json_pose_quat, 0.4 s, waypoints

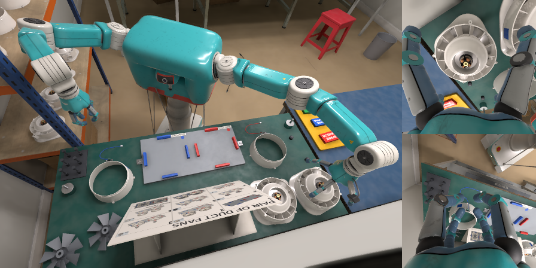R 496 -130 177, -1 1 -100, -12 99 1, 28, tips 0 -21 123, 20 0 123, 0 21 123, -20 0 123. L 395 746 108, 1 -1 -100, 80 -60 1, 126, tips 0 91 111, 90 0 112, 0 -90 112, -91 0 111. Base. Camera 778 358 764, -53 -13 -84, -33 94 6
{"right": {"position": [0.496, -0.130, 0.177], "rotation": [0.006, 0.058, -0.998, -0.003], "gripper": 0.028, "thumb": [0.000, -0.021, 0.123], "index": [0.020, 0.000, 0.123], "middle": [0.000, 0.021, 0.123], "ring": [-0.020, 0.000, 0.123]}, "left": {"position": [0.395, 0.746, 0.108], "rotation": [0.005, 0.895, 0.445, 0.003], "gripper": 0.126, "thumb": [0.000, 0.091, 0.111], "index": [0.090, 0.000, 0.112], "middle": [0.000, -0.090, 0.112], "ring": [-0.091, 0.000, 0.111]}, "base": [0.000, 0.000, 0.000]}

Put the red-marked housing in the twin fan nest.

{"right": {"index": [0.021, 0.000, 0.124], "middle": [0.000, 0.021, 0.124], "ring": [-0.021, 0.000, 0.124]}, "left": {"position": [0.396, 0.752, 0.106], "rotation": [0.002, 0.894, 0.449, 0.006], "index": [0.091, 0.000, 0.112], "middle": [0.000, -0.090, 0.111]}}
